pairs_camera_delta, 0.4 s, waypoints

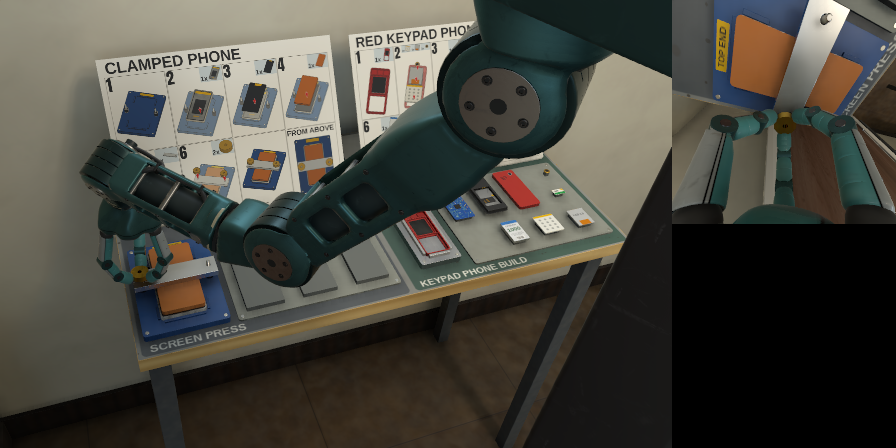R -311 73 1045, -5 80 60, 16 60 -79, 23, tips 0 -18 151, 17 10 152, -18 10 153. Base. Camera 818, 7 -74 -67

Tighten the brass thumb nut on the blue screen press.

position x=+3 y=-2 z=-1 rotation rx=-3.2 ry=+42.0 rz=+37.9 grip=-15 thumb thumb_x=+0 thumb_y=+7 thumb_z=-3 index index_x=-12 index_y=-7 index_z=-6 middle middle_x=+15 middle_y=-9 middle_z=-8 | base forward=+0 left=+0 turn_left=+0.0
